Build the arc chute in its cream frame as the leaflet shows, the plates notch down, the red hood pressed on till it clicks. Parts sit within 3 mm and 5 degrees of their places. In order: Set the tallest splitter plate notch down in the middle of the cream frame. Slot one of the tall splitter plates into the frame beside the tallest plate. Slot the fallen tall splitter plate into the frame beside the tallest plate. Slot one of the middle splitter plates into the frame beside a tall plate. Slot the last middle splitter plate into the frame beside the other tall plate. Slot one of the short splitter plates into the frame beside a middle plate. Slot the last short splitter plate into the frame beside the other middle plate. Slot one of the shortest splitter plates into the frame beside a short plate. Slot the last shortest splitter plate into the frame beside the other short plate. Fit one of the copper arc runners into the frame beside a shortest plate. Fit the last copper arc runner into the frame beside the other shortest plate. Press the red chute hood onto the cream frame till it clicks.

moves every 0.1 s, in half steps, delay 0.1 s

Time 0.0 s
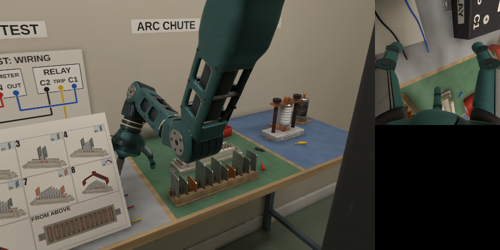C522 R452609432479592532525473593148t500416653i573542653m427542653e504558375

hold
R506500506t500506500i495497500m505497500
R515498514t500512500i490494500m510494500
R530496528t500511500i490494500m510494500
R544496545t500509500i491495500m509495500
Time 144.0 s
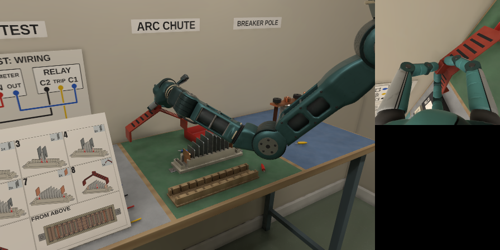C522 R473577497458550576524587456020t500494645i522513652m480512652e558582423

R592498459i474486485m526486484
R596500466499502498500m526486484
R598502473499504498500m526486484
R597506476499506498500m526486484
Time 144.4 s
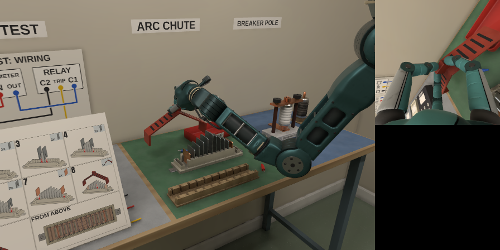C522 R493577488459550576524586456020t500494645i522513652m480512652e573593416

R595510474499506496500i474486484m526486484
R584514461495504497500i474486484m526486484
R571518446493500498500t500501500i474486485m526486485
R551518442493496498500i474487485m526487484
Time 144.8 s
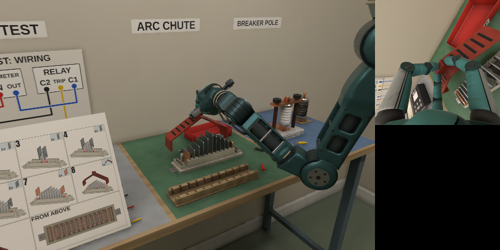C522 R511579481461553576525585453020t500494645i522513652m480512652e589598410

R534516449495496497500i474487485m526487484
R520512464496498499500t500501499i474487485m526487484
R512506477497498499500i474487485m526487484
R505502490i474487485m526487484
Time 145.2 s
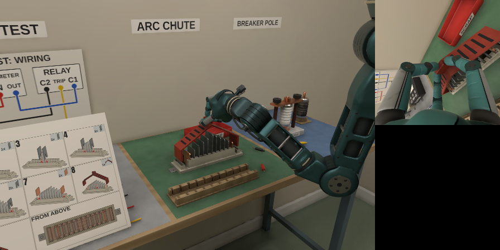C522 R518583471460556573527583451020t500494645i522513652m480512652e599600405

Ri474487485m526487484
Ri474487485m526487484
Ri474487485m527487484
R500500500i474487485m527487484
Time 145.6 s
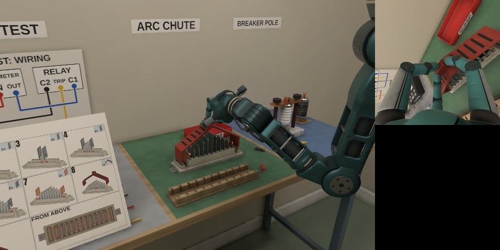C522 R518583471460556572527583451020t500494645i522513652m480512652e600601405

R500504500t500501500i474487485m527487484
R499506498i474487485m527487484
R499508498i474487485m527487484
R502508499i474487485m527487484
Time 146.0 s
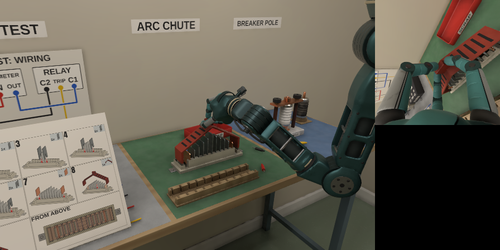C522 R518584471460556572527583451020t500494645i522513652m480512652e600601405

R502508499i474487485m527487484
R500508500i474487485m527487484
R500510500i474487485m527487484
R500510500i474488485m527487484
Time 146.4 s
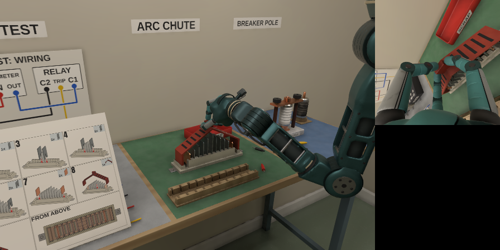C522 R518585471460556573527583451020t500494645i522513652m480512652e601601404

R502510499i474488485m527488484
Ri474488485m527488484
R500510500i474488485m527488484
R500510500499500498500i474488485m527488484
Ri474488485m527488484
R500508500i474488485m527488484
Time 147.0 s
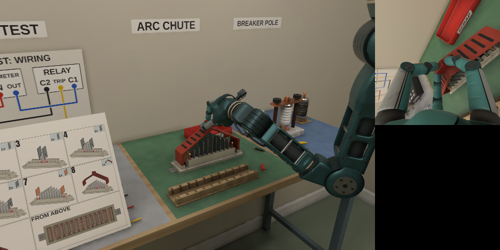C522 R518586471459555573527583452020t500493645i522512651m480512652e602601404

R500500500i474488485m527488484
R500492500i474488485m527488484
R501486502i473488485m527488484
R501482502i473488485m527488484
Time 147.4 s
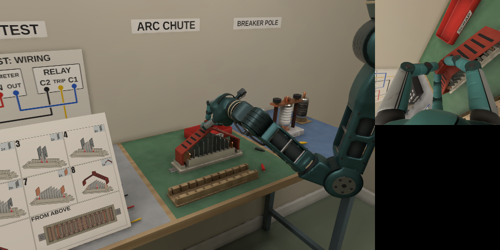C522 R518585470460556573528583451020t500494645i522513651m480512652e601601404

Ri473488485m527488484
Ri473488485m527488484
R499498498i473488485m527488484
Ri473488485m527488484
